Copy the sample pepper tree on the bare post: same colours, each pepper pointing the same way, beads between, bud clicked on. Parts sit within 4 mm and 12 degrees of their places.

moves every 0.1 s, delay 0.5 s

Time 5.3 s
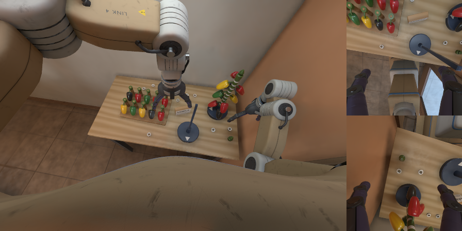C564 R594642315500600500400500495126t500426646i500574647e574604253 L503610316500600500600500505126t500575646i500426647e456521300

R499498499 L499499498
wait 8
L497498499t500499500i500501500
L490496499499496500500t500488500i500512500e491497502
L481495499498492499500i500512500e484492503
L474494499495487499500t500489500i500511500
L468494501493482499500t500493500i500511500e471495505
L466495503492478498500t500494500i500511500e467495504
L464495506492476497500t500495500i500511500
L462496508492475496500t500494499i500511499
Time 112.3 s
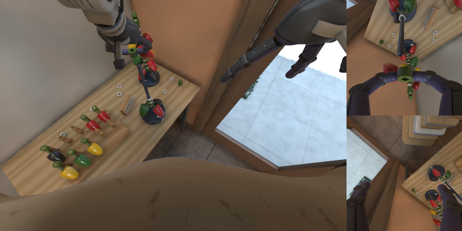C564 R551549299499599515400500492126t500425646i500574647e605480280 L474566338497586551401502490021t500521629i500483631e429487288

L499499498500500500500t500496498i500507496
L499500499501500501500
L499502498502502501500
L498504497503503501500
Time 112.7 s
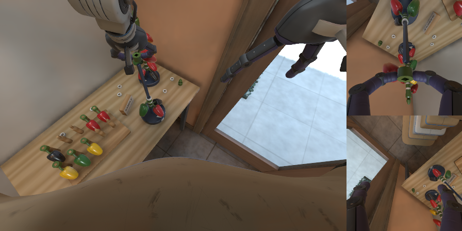C564 R551549299499599515400500492126t500425646i500574647e605480279 L476568337495586550401503486022t500521630i500483631e433487288

L498504497504503501500t500495498i500508496
L499505498
L499505498501501500500i500509496
L499504498
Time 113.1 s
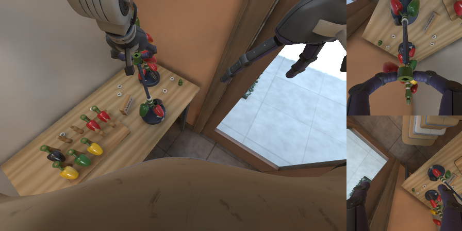C564 R551549299499599515400500492126t500425646i500574647e605480279 L476569337495586551401502487022t500521629i500483631e433487289

L499504498
L499504499
hold
hold
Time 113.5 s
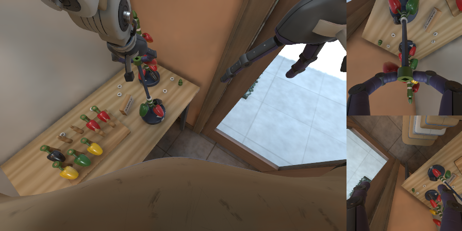C564 R551549299499599515400500492126t500425646i500574647e605480279 L476571337496584555400501490022t500521629i500483631e433488289

hold
hold
hold
L498499498
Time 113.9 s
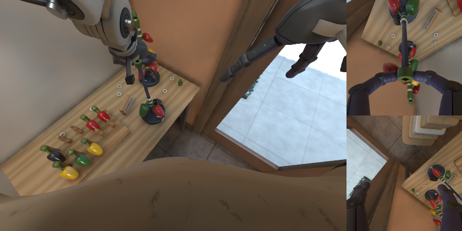C564 R551549299499599515400500492126t500425646i500574647e605480279 L476574337496584555400501490022t500521629i500483631e433489290

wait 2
L498512498
L498528498
L499541499t500495498i500510495
L499548499t500494498i500511494e512530517
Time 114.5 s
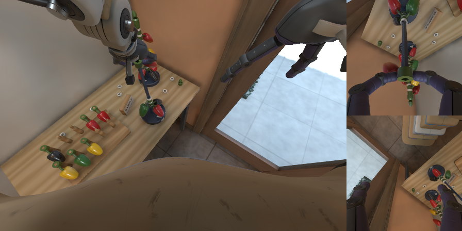C564 R551549299499599515400500492126t500425646i500574647e605480279 L476574337496584555400501491022t500521629i500483631e433489290

L499553498t500493497i500513493e513535517
L499553498t500491496i500515492e512537515
L499551498t500490496i500516491
L499544498t500489495i500518490
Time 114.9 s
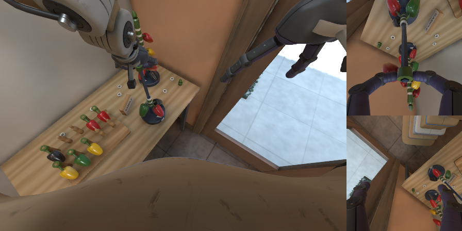C564 R551549299499599515400500492126t500425646i500574647e605480279 L475582337496584555400501490022t500521629i500482631e435496295

L499534498t500490495
L499525498i500517490
L499515498
L499509498
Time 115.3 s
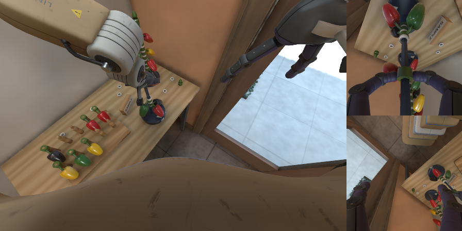C564 R551549299499599515400500492126t500425646i500574647e605480279 L475605337495584555400501490021t500521629i500483631e441511301

L499504498e496510502
Lt500492496i500515492e496505501
Lt500491496i500516491
Lt500492497i500514493
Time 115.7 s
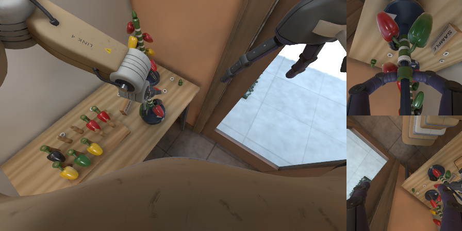C564 R551549299499599515400500492126t500425646i500574647e605480279 L476618337496584555400501490021t500520629i500483630e442520303

R499500499t500506500i500494500 Lt500494497i500511494
R498509504t500512500i500488500e500502504 Lt500498499i500504498
R498521510501500500500t500511500i500489500e499504506 Lt500501500i500499500
R499532518503499500500t500509500i500489500e498505507 Lt500503500i500497500
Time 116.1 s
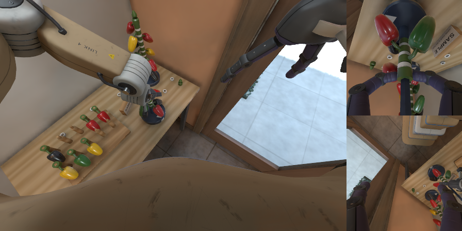C564 R551549299499599515400500492126t500425646i500574647e605480279 L476620337496584555400501491021t500520629i500483630e442522303

R500539523505499501500t500507500i500489500e497506509 L499499499t500505500i500496500
R502545528505499501500t500506500i500489500e497515518 Lt500509501i500490499
R505547531506499501500t500505500i500489500e498525526 Lt500505500i500492499
R509549535507499501500t500506500i500489498e502533528 Lt500502500i500495500
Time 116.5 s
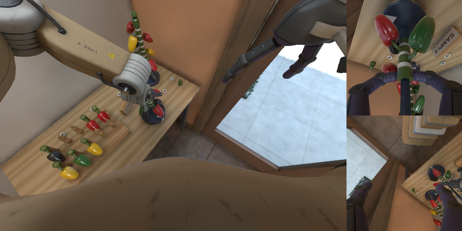C564 R551550300499599515400500491119t500432646i500567647e605481280 L476620337496584555400501491022t500521630i500482631e441522303

R512547536507499501500t500507499i500489493e507535524 L499497498t500499500
R517545537507500501500t500508500i500488488 L500491489
R519541537508500501500t500508498i500488486 L500482481
R523542537508501501500t500508495i500489490 L497471473497501500500
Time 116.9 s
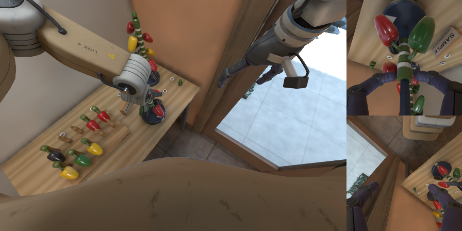C564 R552570312498598520401500490091t500444646i500552647e603487288 L476620337496584555400501491036t500528630i500475630e442523303

R524541537508501501500t500508492i500497495 L491463470493501500500
R524540537509501501500t500509489i500498499 L479457473490502500500
R524539537509501500500t500511489i500498500 L468453478489502500500e448458484
R521534532507501500500t500509492i500498500 L462452482488502499500e441460476
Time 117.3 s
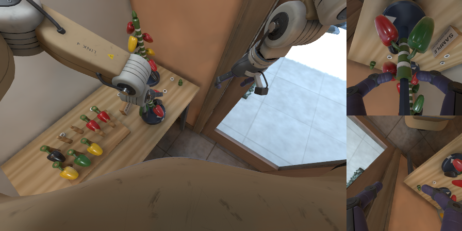C564 R557588325497596527401500489070t500451646i500538640e606498294 L476619335496584555400501491040t500528630i500472631e442522303

R517526523505501500500t500506501i500491497 L460453484489502500500
R510514512t500494505i500499500 L460454483490502500500
Rt500498499 L462455480490502500500
R500498500t500501496 L463454476490501500500
